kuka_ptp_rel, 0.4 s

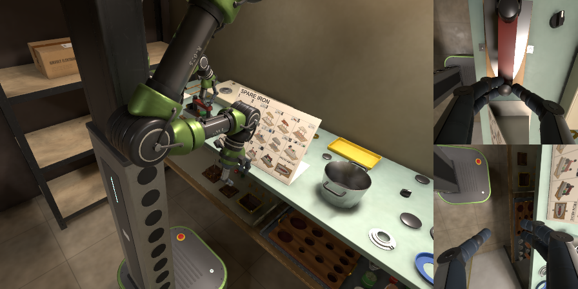R joints -3 -48 130 0 -104 1, 161 -217 164, 31 1 -95, 95 4 31, 49, tips 0 -34 146, 12 32 147, -12 32 147. L joints 11 -9 103 11 -56 163, 470 280 149, 0 0 -100, 100 -5 0, 15, tips 0 18 144, 12 -12 145, -12 -16 147. Torso joints 838. Base. Camera -364 -641 775, 57 58 -59, 73 -68 4

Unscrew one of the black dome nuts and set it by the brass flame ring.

R: PTP_REL {A1 -0.06, A2 0.05, A3 -0.02, A4 0.02, A5 -0.05, A6 0.06}
R: GRIP(49.5)
L: PTP_REL {A1 0.08, A2 0.06, A3 0.03, A4 -0.05, A5 -0.33, A6 0.20}
L: GRIP(0.0)
L: SET_thumb({thumb_x 0.0, thumb_y 1.6, thumb_z 0.9})
L: SET_index({index_x 0.0, index_y -1.3, index_z 0.2})
L: SET_middle({middle_x 0.0, middle_y -1.0, middle_z 0.4})
